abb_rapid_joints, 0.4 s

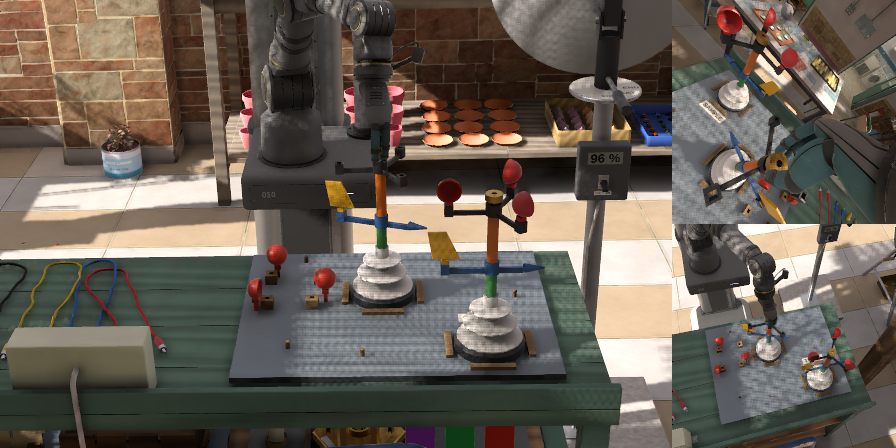R joints -14 25 15 66 -18 69 30, 530 194 1156, -23 0 -97, 97 -1 -23, 22, tips 12 22 104, 18 56 106, 3 56 105. Torso joints 587. Base. Camera 2282 200 1891, -89 -4 -45, -3 100 -3
MoveAbsJ [-13.6,24.7,15.2,66.3,-18.1,69.2,30.4], vmax, fine, tool0;
g_MoveTo 21.9;
Set_thumb [12.2,21.8,104.2];
Set_index [17.6,56.2,106.0];
Set_middle [3.0,56.4,105.3];
Set_torso [587.0];
Set_base [0.0,0.0,0.0];

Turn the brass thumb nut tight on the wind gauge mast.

MoveAbsJ [-26.8,35.6,3.6,49.0,-25.8,92.2,81.2], vmax, fine, tool0;
g_MoveTo 6.9;
Set_thumb [13.5,32.1,102.0];
Set_index [17.3,47.6,103.8];
Set_middle [3.6,53.8,104.6];
Set_base [-0.1,0.0,0.0];
